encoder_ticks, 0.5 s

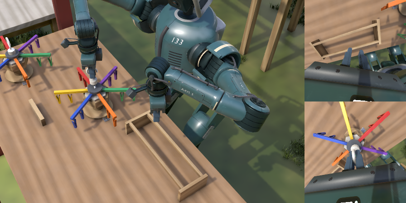R joints 122 24 -103 96 -61 89 -79, 424 -62 970, -1 0 -100, -54 -84 0, 6. L joints 124 62 -97 122 116 -101 30, 344 242 972, 0 0 -100, -52 -85 0, 22. Torso joints 251. Base. Camera 809 874 1892, -39 -55 -74, -82 57 1
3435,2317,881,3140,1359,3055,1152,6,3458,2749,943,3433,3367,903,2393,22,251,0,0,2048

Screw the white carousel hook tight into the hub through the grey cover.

3427,2305,881,3133,1354,3050,1151,0,3457,2749,943,3433,3367,904,2393,22,251,0,0,2048
